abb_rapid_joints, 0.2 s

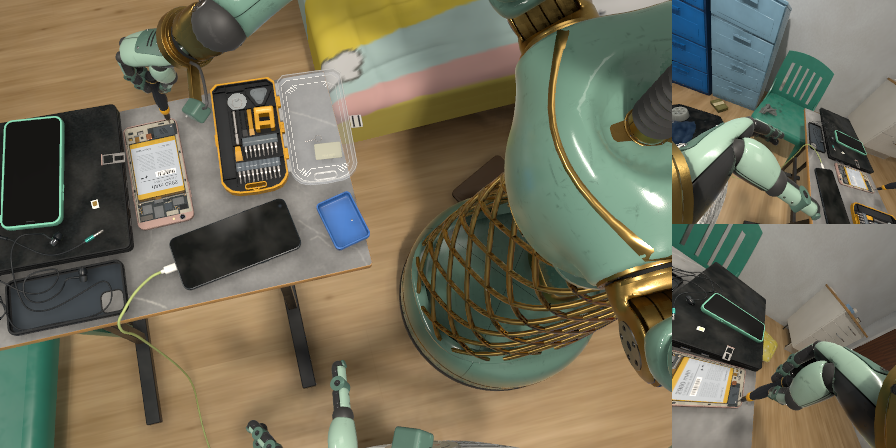R joints 140 6 3 87 -63 -29 79, 522 -250 121, 7 -6 -100, 85 -53 9, 5, tips 13 30 104, 20 47 105, 5 48 106. L joints 170 22 -14 120 -109 30 150, 425 166 212, 19 -87 -45, -88 -35 32, 81, tips 13 10 103, 18 -89 104, 3 -89 105. Torso joints 419. Camera 398 200 853, -7 -29 -95, -97 22 0
T_ROB_R: MoveAbsJ [140.0,5.8,3.0,86.6,-62.9,-28.5,78.8], vmax, fine, tool0;
T_ROB_R: g_MoveTo 4.8;
T_ROB_R: Set_thumb [13.0,30.4,104.3];
T_ROB_R: Set_index [19.8,47.1,105.1];
T_ROB_R: Set_middle [5.1,48.4,106.0];
T_ROB_L: MoveAbsJ [170.1,21.5,-14.3,119.7,-109.3,30.3,150.0], vmax, fine, tool0;
T_ROB_L: g_MoveTo 80.6;
T_ROB_L: Set_thumb [12.7,10.3,103.3];
T_ROB_L: Set_index [17.8,-89.0,104.3];
T_ROB_L: Set_middle [3.4,-89.5,105.3];
Set_torso [418.7];

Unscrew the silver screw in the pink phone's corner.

T_ROB_R: MoveAbsJ [132.3,-0.7,4.2,71.6,-52.1,-49.8,90.7], vmax, fine, tool0;
T_ROB_R: g_MoveTo 0.0;
T_ROB_R: Set_thumb [13.3,39.9,101.4];
T_ROB_R: Set_index [18.5,42.6,103.1];
T_ROB_R: Set_middle [5.0,43.1,103.8];
T_ROB_L: MoveAbsJ [170.1,21.7,-14.3,119.7,-109.2,30.2,149.8], vmax, fine, tool0;
